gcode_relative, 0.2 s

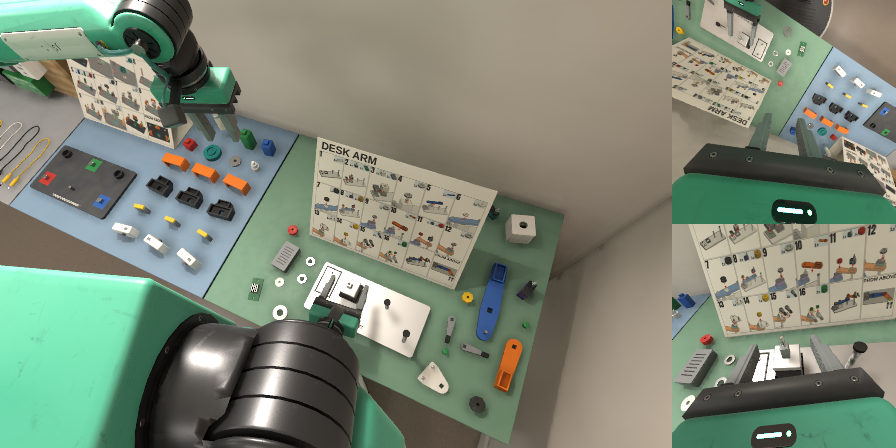R 328 -229 83, 89 -20 -41, -22 -97 -1, 75. L 464 -33 490, 0 0 -100, 1 100 0, 36. Base. Camera 89 -326 968, 41 15 -90, 11 -99 -11

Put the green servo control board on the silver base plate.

T1 G91 G1 X5.5 Y-5.3 Z25.6 A0.1 B1.0 C7.7 S74.7
T2 G91 G1 X-15.0 Y6.8 Z-44.5 A-0.4 B-0.1 C-0.5 S35.6
